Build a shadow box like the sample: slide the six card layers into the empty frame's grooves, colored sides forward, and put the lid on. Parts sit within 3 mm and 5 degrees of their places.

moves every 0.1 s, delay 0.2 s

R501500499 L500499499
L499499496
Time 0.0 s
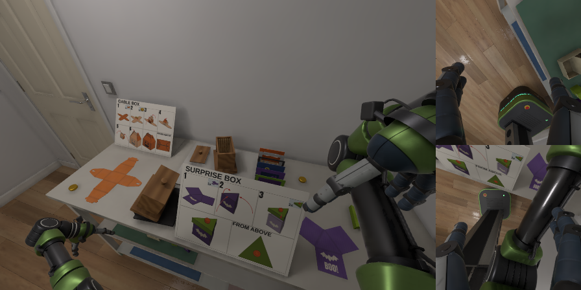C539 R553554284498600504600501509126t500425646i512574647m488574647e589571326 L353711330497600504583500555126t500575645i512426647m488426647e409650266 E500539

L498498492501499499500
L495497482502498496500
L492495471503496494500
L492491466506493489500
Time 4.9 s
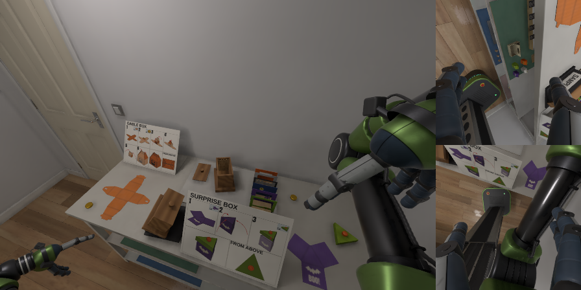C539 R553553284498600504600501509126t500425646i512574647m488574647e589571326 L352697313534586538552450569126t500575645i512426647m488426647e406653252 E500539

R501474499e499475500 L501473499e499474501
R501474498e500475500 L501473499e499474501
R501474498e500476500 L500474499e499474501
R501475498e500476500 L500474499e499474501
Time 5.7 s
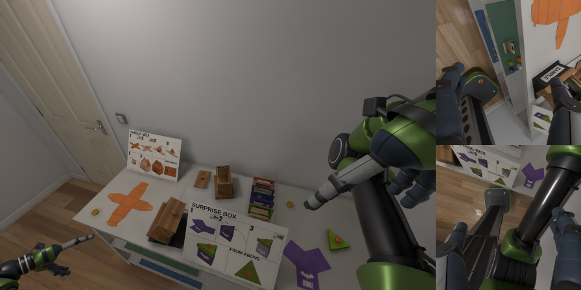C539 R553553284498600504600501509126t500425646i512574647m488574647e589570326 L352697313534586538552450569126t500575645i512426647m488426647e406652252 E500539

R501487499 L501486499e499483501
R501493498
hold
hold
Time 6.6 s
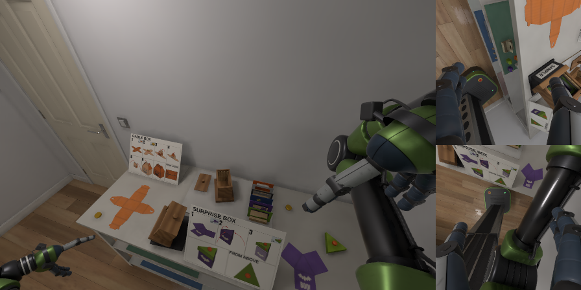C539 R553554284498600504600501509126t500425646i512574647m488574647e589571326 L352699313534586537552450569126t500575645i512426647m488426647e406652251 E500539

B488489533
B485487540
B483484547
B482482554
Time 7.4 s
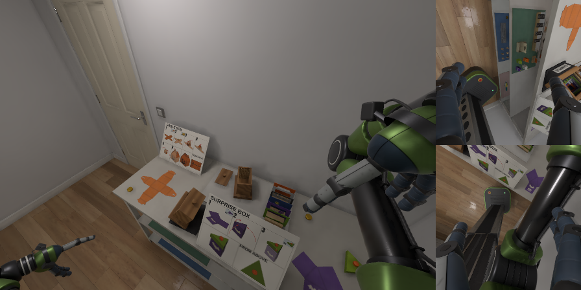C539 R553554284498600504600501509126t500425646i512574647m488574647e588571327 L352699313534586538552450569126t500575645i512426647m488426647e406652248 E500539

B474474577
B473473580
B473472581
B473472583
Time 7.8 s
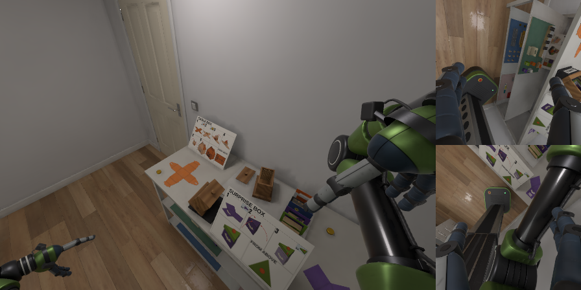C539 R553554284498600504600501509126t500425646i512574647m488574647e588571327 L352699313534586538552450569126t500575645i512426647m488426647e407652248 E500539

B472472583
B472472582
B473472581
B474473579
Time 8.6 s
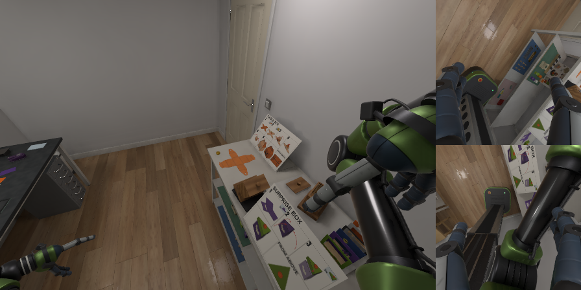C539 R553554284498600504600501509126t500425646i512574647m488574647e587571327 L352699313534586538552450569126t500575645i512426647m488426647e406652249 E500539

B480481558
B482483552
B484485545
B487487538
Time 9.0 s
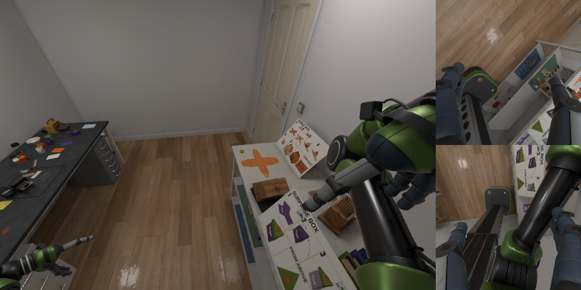C539 R553554285498600504600501509126t500425646i512574647m488574647e588571327 L352699313534586538552450569126t500575645i512426647m488426647e406652250 E500539

B489490531
B492492523
B495495515
B498498508
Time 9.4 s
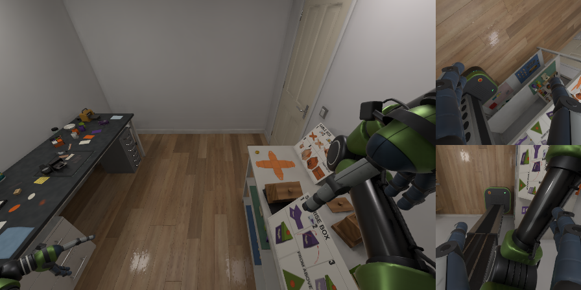C539 R553554285498600504600501509126t500425646i512574647m488574647e588571327 L352698313534586538552450569126t500575645i512426647m488426647e405652252 E500539

hold
hold
hold
hold
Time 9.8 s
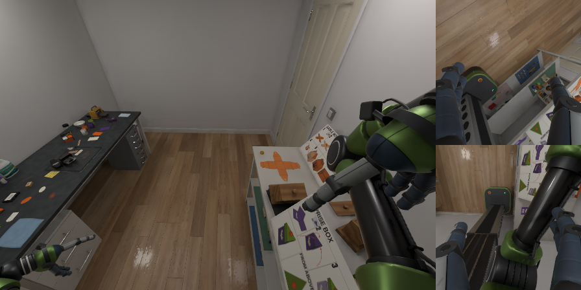C539 R553554285498600504600501509126t500425646i512574647m488574647e589571326 L352699313534586538552450569126t500575645i512426647m488426647e405652253 E500539

hold
hold
hold
hold
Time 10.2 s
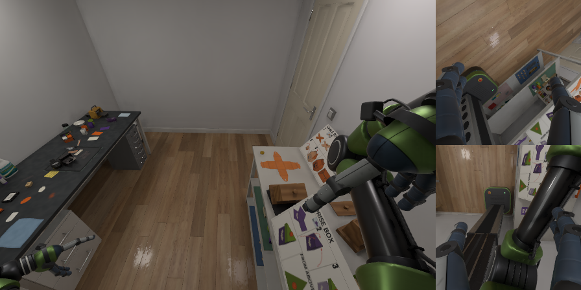C539 R553554284498600504600501509126t500425646i512574647m488574647e589571326 L352699313534586538552450569126t500575645i512426647m488426647e406652252 E500539

hold
E490501
E467504
E435507
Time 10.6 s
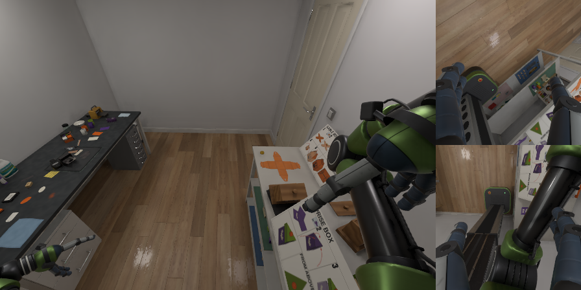C539 R553554284498600504600501510126t500425646i512574647m488574647e589571326 L352699313534586538552450569126t500575645i512426647m488426647e406652252 E500539

E403511
E376513
E360515
E354516
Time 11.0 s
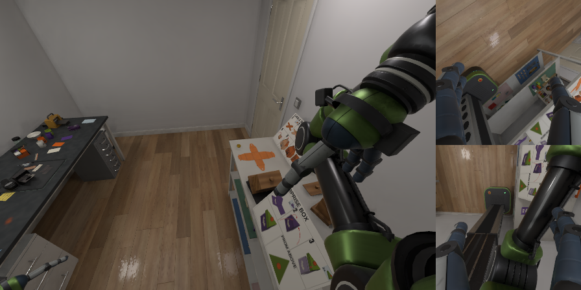C541 R534553298497600503593501538126t500425646i512574647m488574647e557570348 L334698268521586546530450581126t500575645i512426647m488426647e402651225 E483541

E362515
E380513
E409510
E444506
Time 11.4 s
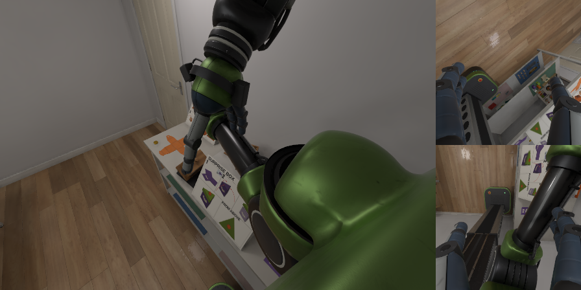C544 R487552306496600501554501584126t500425646i512574647m488574647e477569360 L341696166491586550478450583126t500575645i512426647m488426647e422650170 E448544

hold
hold
hold
hold
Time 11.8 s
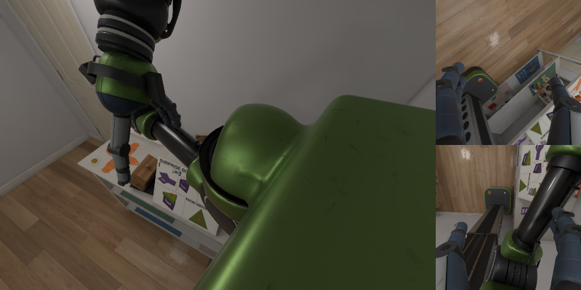C546 R468551301496600500531501595126t500425646i512574647m488574647e445568351 L361696129479586546458450575126t500575645i512426647m488426647e439649154 E434546

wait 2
R501502502499501501500t500503500i500497500m500497500
R500504504498502501500t500511500i500489500m500489500
Rt500512500i500488500m500488500
R501502503t500511499i500489499m500489499
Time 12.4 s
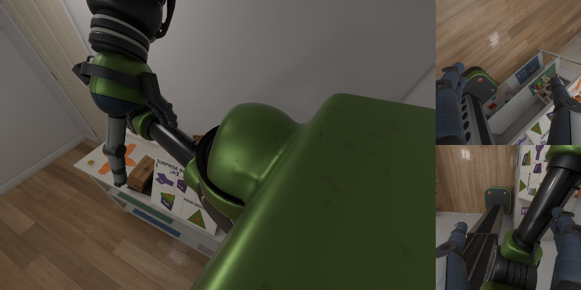C546 R468552302495600499531502595126t500427646i512572647m488572647e445570352 L362696128479586546457450575126t500575645i512426647m488426647e439649153 E433546

Rt500510499i500490499m500490499
Rt500511500i500489500m500489500
Rt500512500i500488500m500488500
Rt500513500i500487500m500487500
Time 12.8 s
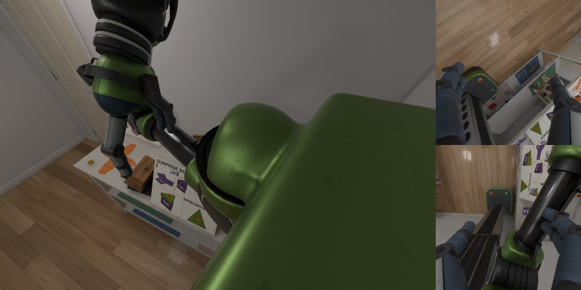C546 R467553302495600498532503595097t500442645i512556646m488556646e446571352 L362696128479586546457450575126t500575645i512426647m488426647e439649153 E433546

Rt500512500i500488500m500488500
R503499501t500512500i500488500m500488500
R504499501t500512500i500488500m500488500
Rt500512500i500488500m500488500
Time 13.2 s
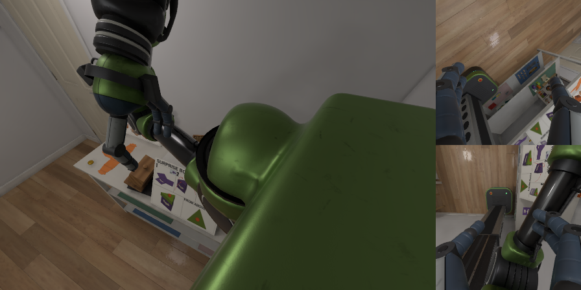C546 R467553302495600498532503595068t500457645i512542647m488542647e446571353 L362696128479586546457450575126t500575645i512426647m488426647e439649153 E433546

R503500500t500512500i500488500m500488500
Rt500512500i500488500m500488500
Rt500512500i500488500m500488500
Ri500492500m500492500
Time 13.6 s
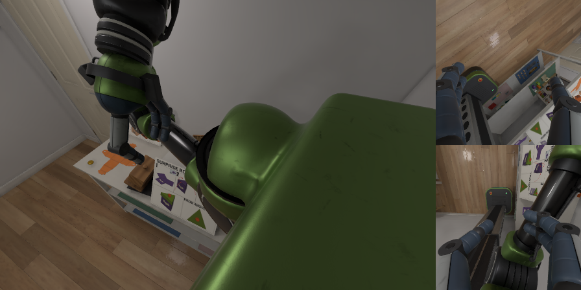C546 R468553302495600498532503595040t500471646i512528647m488528647e446570353 L362696128479586546457450575126t500575645i512426647m488426647e439649153 E433546

Rt500510497i500492498m500492498
Rt500504500i500496500m500496500
Rt500508497i500494498m500494498
Rt500517492i500486495m500486495
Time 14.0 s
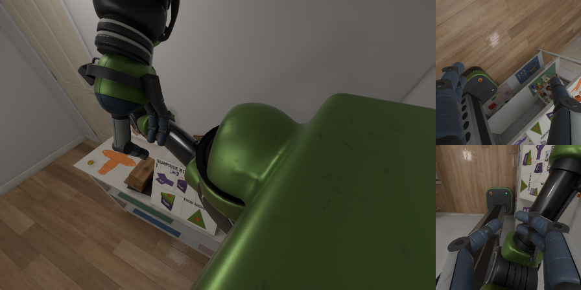C546 R468553302495600498532503595017t500483644i512517646m488517646e446570353 L362696128479586546457450575126t500575645i512426647m488426647e439649153 E433546

Rt500501500i500499500m500499500
R501500504498500501500t500494503i500503502m500503502
R499501508496501501500
R495503519491503502500
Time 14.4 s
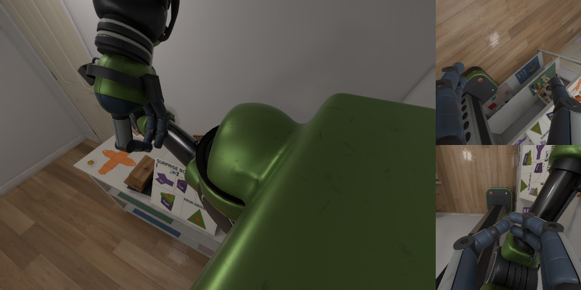C546 R468553302495600498532503595001t500492642i512510644m488510644e447571353 L362696128479586546457450575126t500575645i512426647m488426647e439649153 E433546

R492505530486505503500t500498501
R490509545480509507500
R490513556476511511500
R492517563474514515500
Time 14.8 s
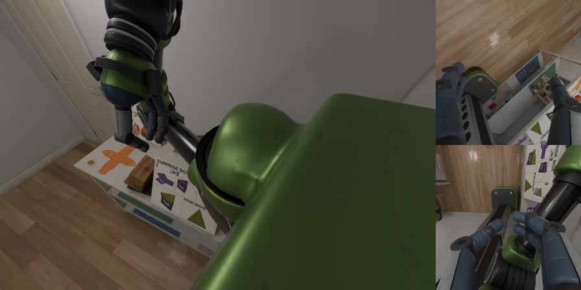C546 R465554309492599486536516592013t500484645i512514646m488514646e461583363 L362696128479586546457450575126t500575645i512426647m488426647e439649153 E433546

R496520563474515518500
R498523560476517520500
R500525556478518521500
R501527552479518522500
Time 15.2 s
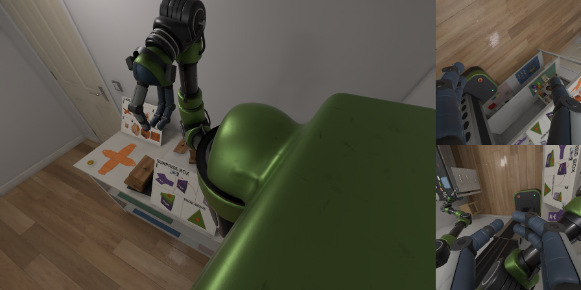C546 R462559327474589462543546578013t500484645i512515646m488515646e483603365 L362696128479586546457450575126t500575645i512426647m488426647e439649152 E433546

R501529549480518523500
R501532546481519523500
R500534542481520523500
R499535538482520523500
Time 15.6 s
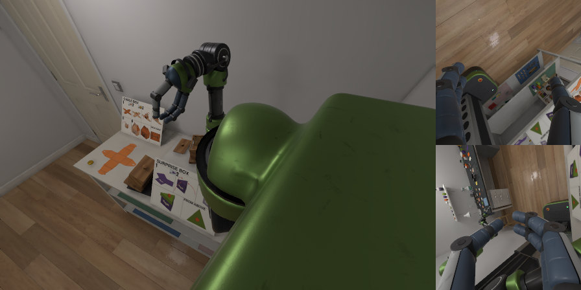C546 R460569349440562449539578548014t500484645i512515646m488515646e506630351 L362696128479586546457450575126t500575645i512426647m488426647e439649153 E433546

R498536534482521522500
R496537530482521521500
R495538527481522521500
R494538524481523520500
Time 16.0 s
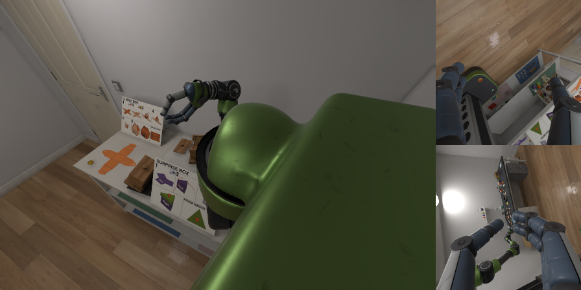C546 R459581362415530457523595520014t500484645i512515646m488515646e511647330 L362696128479586546457450575126t500575645i512426647m488426647e438649153 E433546

R494538522481524519500
R495538521480524517500
R496537520480525516500
R499536519480526514500
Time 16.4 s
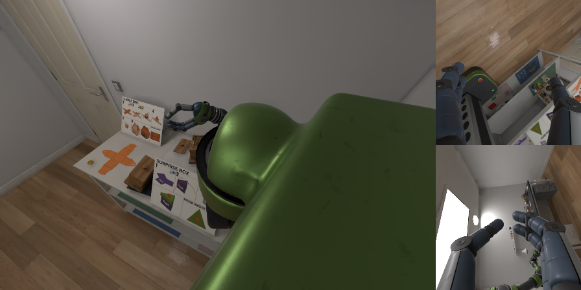C546 R456593372402499480501600494014t500484645i512515646m488515646e511656305 L362696128479586546457450575126t500575645i512426647m488426647e439649153 E433546

R502535519479526512500
R507534520479527510500
R512533522478527508500
R517532524478527506500
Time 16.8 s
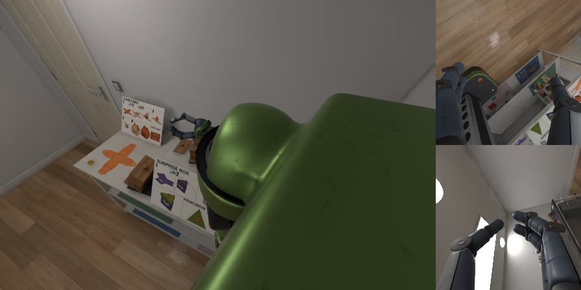C546 R456606380403481513478594473014t500484645i512515646m488515646e510659284 L362696128479586546457450575126t500575645i512426647m488426647e439649153 E433546

R521530525478526505500
R521528524480523503500
R520523521482520502500
R516518516487514501500
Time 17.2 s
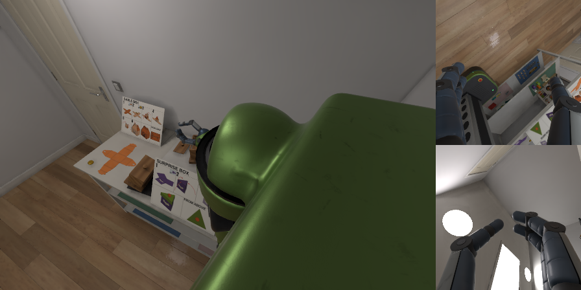C546 R462617389414483548460582459014t500484645i512515646m488515646e512658271 L362696128479586546457450575126t500575645i512426647m488426647e439649153 E433546

R512512511491509500500
R508506507495505500500
hold
hold
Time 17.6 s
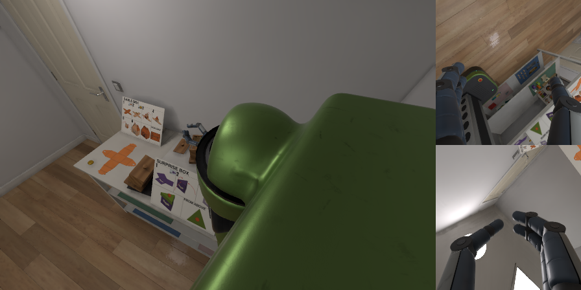C546 R467623395423490563453575454014t500484645i512515646m488515646e513657268 L362696128479586546457450575126t500575645i512426647m488426647e439649153 E433546

R502500500
hold
hold
R503501503499501500500
R508506510497504500500
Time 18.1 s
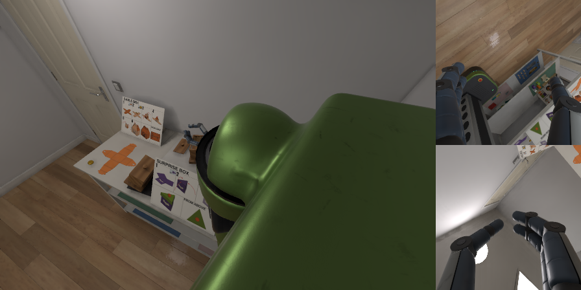C546 R467624395424491565452574454014t500484645i512515646m488515646e513657267 L362696128479586546457450575126t500575645i512426647m488426647e439649153 E433546

R517513521493508499500
R527523534489512499500
R538534544484516498500
R546546550479519497500
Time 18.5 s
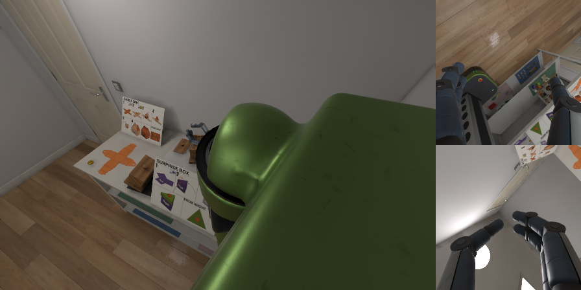C546 R472628402430496571449572453014t500484645i512515646m488515646e512657270 L362696128479586546457450575126t500575645i512426647m488426647e439649153 E433546

R553558551474520495500
R557568548469519493500
R559576541464517493500
R555580529460512492500
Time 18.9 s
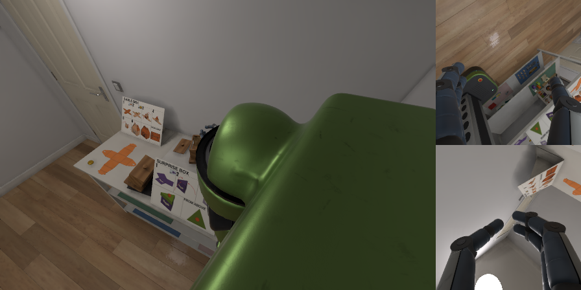C546 R489647419448522583440560447014t500484645i512515646m488515646e510658279 L362696128479586546457450575126t500575645i512426647m488426647e439649153 E433546

R549580516459506493500
R541574504459500494500
R533565493461494495500
R525553485464489496500
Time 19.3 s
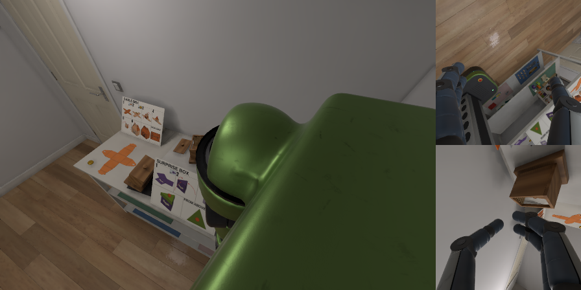C546 R505673427458558570438538432014t500484645i512515646m488515646e511659289 L362696128479586546457450575126t500575645i512426647m488426647e439649153 E433546

R518540479468486498500
R513528477473484500500
R510518478478483502500
R508511480483485503500
